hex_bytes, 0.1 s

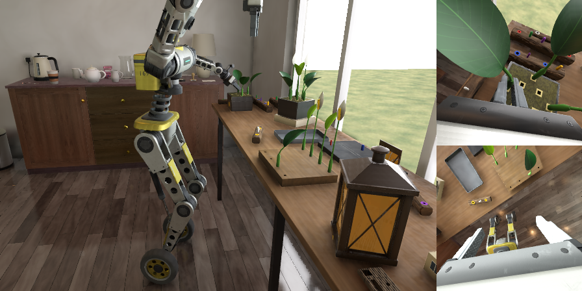R 137 12 1249, 0 100 0, -17 0 -98, 110. L 144 381 2142, 68 67 31, 41 1 -91, 11. Base. Camera 1315, 0 35 94, 100 -1 0

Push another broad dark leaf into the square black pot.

8008008008008008000007E4809811800800800FFF800800800
